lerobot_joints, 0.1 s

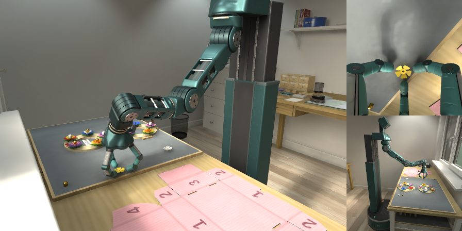R joints -13 47 56 -41 -107 -89, 603 52 15, 0 0 -100, -2 100 0, 44, tips 0 -33 137, 25 15 137, -25 15 137. Torso joints 599. Base. Camera 892 741 416, -57 -77 -28, -81 59 0
{"j1.pos": -13.2, "j2.pos": 46.7, "j3.pos": 55.5, "j4.pos": -41.2, "j5.pos": -106.9, "j6.pos": -88.7, "grip.pos": 30, "thumb_x.pos": 0.0, "thumb_y.pos": -32.9, "thumb_z.pos": 137.5, "index_x.pos": 25.4, "index_y.pos": 14.7, "index_z.pos": 136.9, "middle_x.pos": -25.4, "middle_y.pos": 14.7, "middle_z.pos": 136.8, "t1.pos": 598.9, "forward.pos": 0.0, "left.pos": 0.0, "turn_left.pos": 0.0}

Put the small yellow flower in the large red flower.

{"j1.pos": -13.3, "j2.pos": 46.7, "j3.pos": 55.6, "j4.pos": -41.2, "j5.pos": -107.0, "j6.pos": -88.8, "grip.pos": 24, "thumb_x.pos": 0.0, "thumb_y.pos": -28.9, "thumb_z.pos": 136.5, "index_x.pos": 20.4, "index_y.pos": 11.7, "index_z.pos": 136.4, "middle_x.pos": -20.3, "middle_y.pos": 11.6, "middle_z.pos": 136.3, "t1.pos": 598.9, "forward.pos": 0.0, "left.pos": 0.0, "turn_left.pos": 0.0}
